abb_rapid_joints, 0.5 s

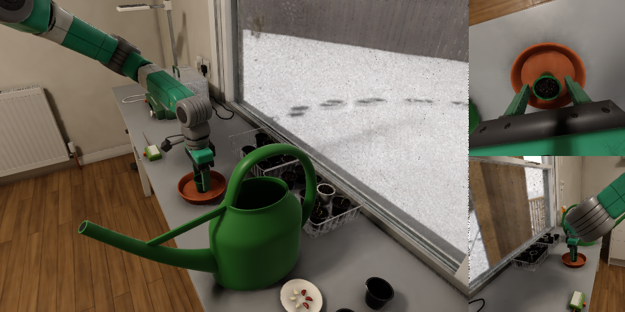R joints -45 59 116 109 -52 -79 -75, 351 -127 846, 0 0 -100, 0 100 0, 68. Torso joints 441. Camera 142 -794 1375, 36 76 -54, 89 -45 -3
MoveAbsJ [-45.2,59.4,115.9,108.8,-52.1,-78.7,-74.6], vmax, fine, tool0;
g_MoveTo 68.3;
Set_torso [440.5];

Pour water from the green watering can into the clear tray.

MoveAbsJ [-44.7,64.3,109.5,116.8,-58.4,-85.7,-77.7], vmax, fine, tool0;
g_MoveTo 71.3;
Set_torso [439.1];
